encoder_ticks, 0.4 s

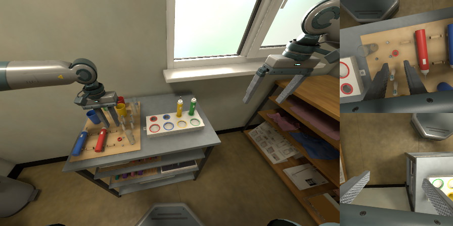R joints 110 65 -85 112 -73 108 -129, 497 -387 1039, 0 0 -100, 0 100 0, 128. L joints 110 54 -108 121 -77 83 -108, 497 272 899, -6 -3 -100, -14 99 -2, 37. Torso joints 594. Base. Camera 137 -1 1323, 71 -1 -70, -2 -100 0
3302,2783,1082,3324,1222,3276,578,128,3301,2662,819,3421,1173,2988,818,37,594,0,0,2048

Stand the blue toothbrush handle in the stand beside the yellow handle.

3302,2783,1081,3324,1222,3277,578,128,3276,2755,785,3252,1290,3145,580,37,595,0,0,2048
